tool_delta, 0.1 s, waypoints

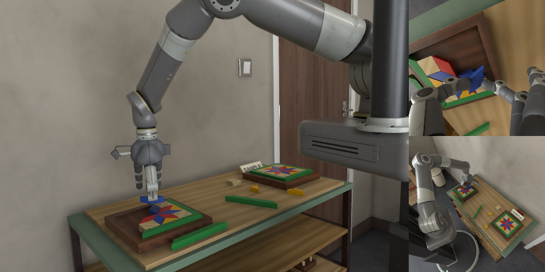R -171 296 860, 0 100 1, -25 -1 97, 21, tips 0 -25 158, 30 111 167, 0 19 160, -30 111 167. Base. Camera 1182, -1 14 99, 100 5 0

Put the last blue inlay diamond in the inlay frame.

R522471499500500469485t500502499i500500500m500497499r500500500 B500500500
